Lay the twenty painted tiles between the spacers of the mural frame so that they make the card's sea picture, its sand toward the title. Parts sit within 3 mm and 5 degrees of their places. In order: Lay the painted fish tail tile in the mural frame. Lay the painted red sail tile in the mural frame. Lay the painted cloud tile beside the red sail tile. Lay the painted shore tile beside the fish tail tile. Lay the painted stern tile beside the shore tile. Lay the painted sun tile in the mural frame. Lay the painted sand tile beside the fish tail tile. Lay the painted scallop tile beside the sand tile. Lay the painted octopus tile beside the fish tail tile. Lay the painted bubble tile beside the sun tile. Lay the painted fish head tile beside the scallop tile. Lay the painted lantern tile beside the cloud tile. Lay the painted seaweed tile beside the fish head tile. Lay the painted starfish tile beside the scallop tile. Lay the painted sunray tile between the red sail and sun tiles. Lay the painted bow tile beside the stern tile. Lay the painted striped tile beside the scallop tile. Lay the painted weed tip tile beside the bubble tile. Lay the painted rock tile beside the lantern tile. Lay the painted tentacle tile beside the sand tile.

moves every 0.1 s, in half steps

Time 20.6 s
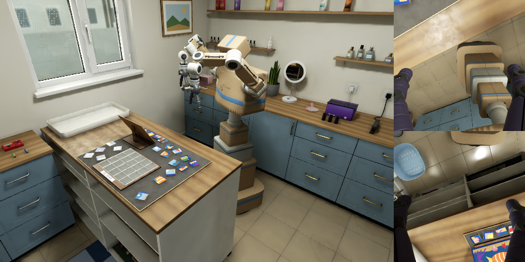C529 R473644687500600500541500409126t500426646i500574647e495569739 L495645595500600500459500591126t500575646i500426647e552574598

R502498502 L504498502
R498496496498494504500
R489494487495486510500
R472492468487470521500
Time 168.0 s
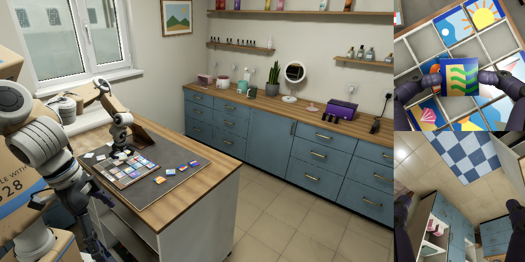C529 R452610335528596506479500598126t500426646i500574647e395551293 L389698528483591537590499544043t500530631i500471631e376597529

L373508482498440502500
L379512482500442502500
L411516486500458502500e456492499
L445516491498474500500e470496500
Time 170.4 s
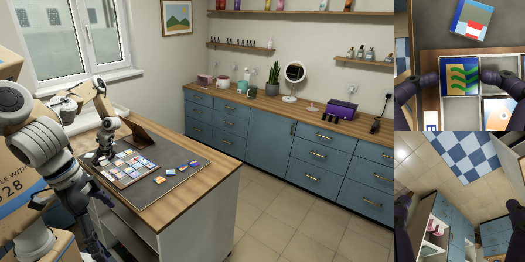C529 R452610335528596506479500598126t500426646i500574647e395551294 L365704525469591527566500575050t500533631i500467632e371594529

L514486497498494498500
L534482496496486494500t500501502
L570482494493472490500
L602484492491460487500
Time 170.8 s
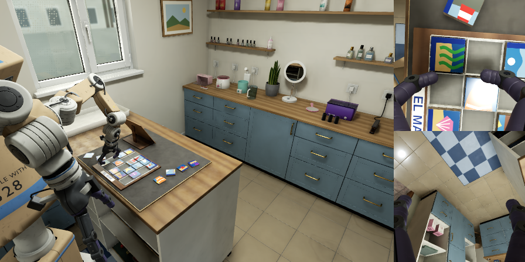C529 R452610335528596506479500598126t500426646i500574647e395551294 L376700524471594518554500584053t500535633i500465634e370592529

L618486493493454484500e524514500
L620490491493452482500e530518498
L616494491493454482500
L618496491495454480500
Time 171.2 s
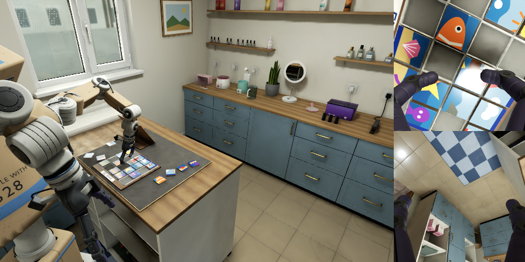C529 R452610335528596506479500598126t500426646i500574647e395551294 L403698522479598504521500598053t500535633i500465634e377596529

L618500489499454480500
L620500489499454480500
L618500491501454480500
L618502491503454480500
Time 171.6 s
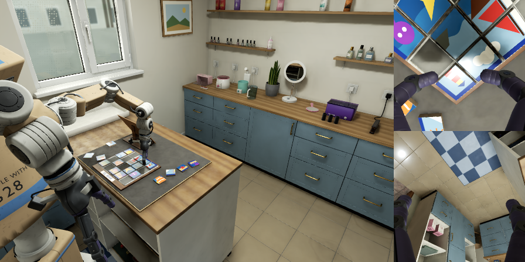C529 R452610335528596506479500598126t500426646i500574647e395551293 L429698520493600499486500599053t500535633i500465634e388599527

L618502491505454480500
L620500489507454480500
L620500489509454479500e570508468
L618502491511452481500
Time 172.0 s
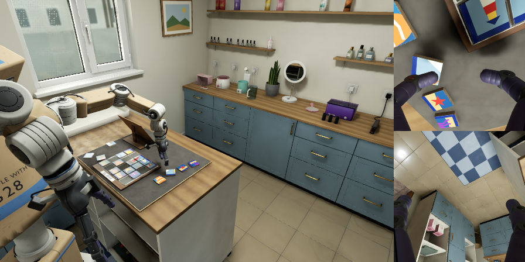C529 R452610335528596506479500598126t500426646i500574647e395551293 L456698518507600503453500588053t500535633i500465634e403602521

L618504493513454481500
L612512491513456483500
L582516493509468487500
L550516495507480492500
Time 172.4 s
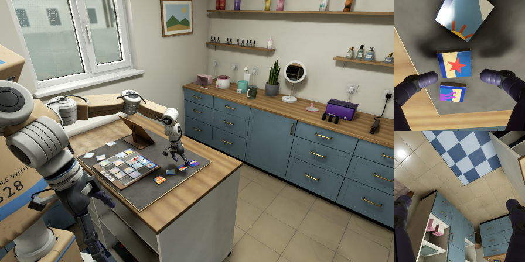C529 R453611335528596506479500598126t500426646i500574647e395551293 L478700517514598513430500571053t500535633i500465634e419607509

L520512497
L502504498502498498500
L496500500
hold
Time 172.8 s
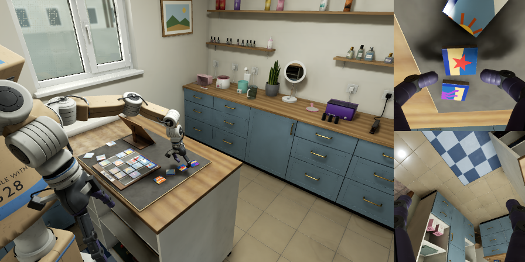C529 R452610335528596506479500598126t500426646i500574647e395551293 L479701517515598515428500570053t500535633i500465634e421608506

L498504498
L498514500
L496524502
L496526502
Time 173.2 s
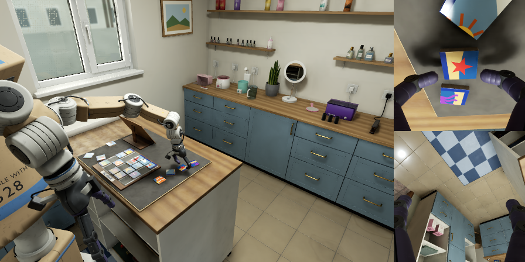C529 R452610335528596506479500598126t500426646i500574647e395551293 L479705518515598515428500570053t500535633i500465634e422610505

L496524500
L496518498
L498512498t500494497i500505497
L498504498
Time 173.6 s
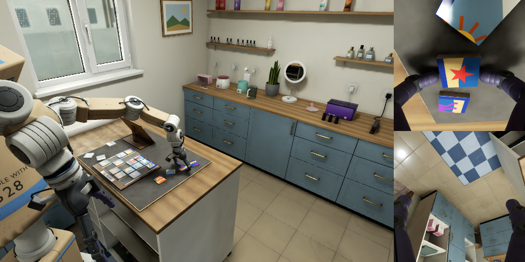C529 R452610335528596506479500598126t500426646i500574647e395551293 L480708518515598515428500570047t500531632i500468632e422612504

Li500505498
Lt500500501i500504499
Lt500500501i500505499
L498498498t500499500
L496494498t500497497i500505498
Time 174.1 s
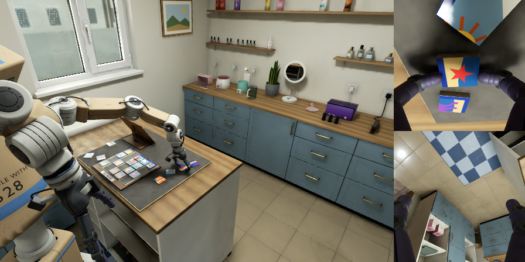C529 R452610335528596506479500598126t500426646i500574647e395551293 L479708518515598515428500570044t500531632i500471631e422612504

L496486498
L494478498t500495498i500506498
L482472499500506500500t500494499i500507498
L460472497500516500500t500494498i500508497
